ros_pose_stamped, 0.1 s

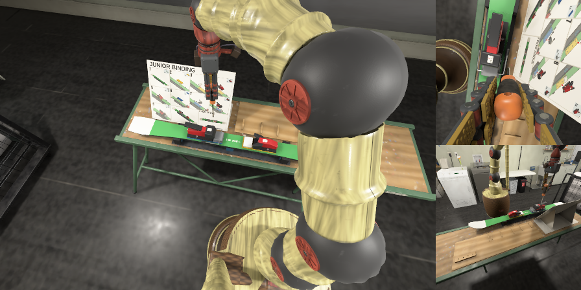R 546 296 323, 0 -1 -100, 98 18 0, 31. Base. Camera 40 204 867, 46 6 -89, 14 -99 0
pose: {position: {x: 0.5460, y: 0.2965, z: 0.3231}, orientation: {x: 0.642, y: 0.767, z: -0.006, w: 0.004}}
gripper: {position: 0.0310}
base: {forward: 0.0000, left: 0.0000, turn_left: 0.000}

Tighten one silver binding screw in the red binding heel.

pose: {position: {x: 0.5349, y: 0.3439, z: 0.3170}, orientation: {x: 0.635, y: 0.772, z: -0.004, w: 0.001}}
gripper: {position: 0.0217}
base: {forward: -0.0002, left: 0.0002, turn_left: 0.000}
